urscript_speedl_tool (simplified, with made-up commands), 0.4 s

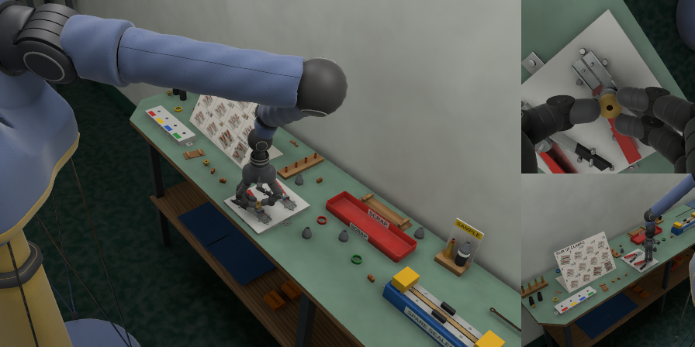R 21 1110 1216, 0 100 -1, -100 0 6, 13, tips 0 -19 158, 15 17 160, -15 17 161. Base. Camera 1163, 2 63 78, 100 -2 0

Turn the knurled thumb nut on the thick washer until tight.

speedl(in_tool([0.002, 0.000, 0.000, -0.01, 0.01, 1.82]), a=5)
rq_move(255)
set_thumb([0.000, 0.000, 0.000])
set_index([0.000, 0.000, 0.000])
set_middle([0.000, 0.000, 0.000])
set_base([0.000, 0.000, 0.000])
